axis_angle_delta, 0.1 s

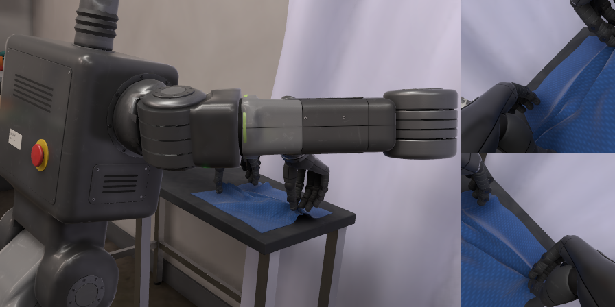R 449 -121 35, 0 0 -100, 98 20 0, 0, tips 16 37 123, 21 50 125, 5 49 124, -12 47 122, -28 49 109. L 446 61 22, 14 -1 -99, -97 22 -13, 76, tips 15 -1 125, 21 -92 126, 4 -92 125, -13 -93 121, -28 -94 108. Base. Camera -380 -809 445, 65 71 -28, 75 -66 7

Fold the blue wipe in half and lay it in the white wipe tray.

right position: 0.0 0.0 0.0; thumb: 0.1 1.1 -0.4; index: -0.1 -1.0 -0.4; middle: 0.0 -0.1 -0.1; little: 0.0 0.0 0.0
left position: -0.2 0.0 -0.1; gripper: 7.6; thumb: 0.0 0.0 0.0; index: 0.0 0.1 0.0; middle: 0.0 0.0 0.0; ring: 0.0 0.0 0.0; little: -0.1 0.0 0.0
base: 0.0 0.0 0.0
